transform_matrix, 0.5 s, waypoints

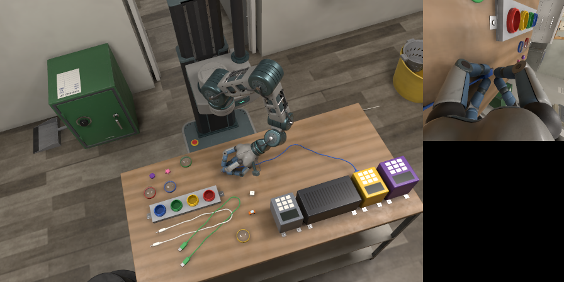R 451 -63 817, -7 -79 -60, -74 -36 57, 18, tips 0 -22 156, 14 0 153, 0 15 153, -22 0 156. Base. Camera 1169 -155 2186, -53 4 -84, 26 96 -12
matrix: 0.669 -0.740 -0.071 0.451 -0.488 -0.365 -0.793 -0.063 0.561 0.565 -0.605 0.817; gripper: 0.018; thumb: 0.000 -0.022 0.156; index: 0.014 0.000 0.153; middle: 0.000 0.015 0.153; ring: -0.022 0.000 0.156
base: 0.000 0.000 0.000

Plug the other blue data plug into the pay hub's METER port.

matrix: 0.668 -0.741 -0.070 0.452 -0.484 -0.361 -0.797 -0.059 0.565 0.566 -0.600 0.843; gripper: 0.023; index: 0.020 0.000 0.155; middle: 0.000 0.020 0.155; ring: -0.020 0.000 0.155
